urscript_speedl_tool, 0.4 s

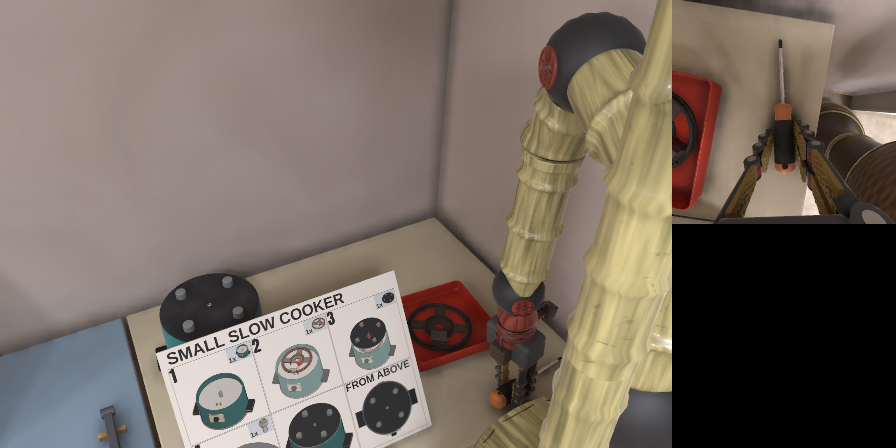R 301 952 754, 12 99 9, 59 0 -81, 30. Base. Camera 976, -2 59 80, 100 4 0

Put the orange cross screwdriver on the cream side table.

speedl(in_tool([0.001, 0.000, 0.001, 0.00, 0.00, 0.00]), a=5)
rq_move(140)
set_base([0.000, 0.000, 0.000])
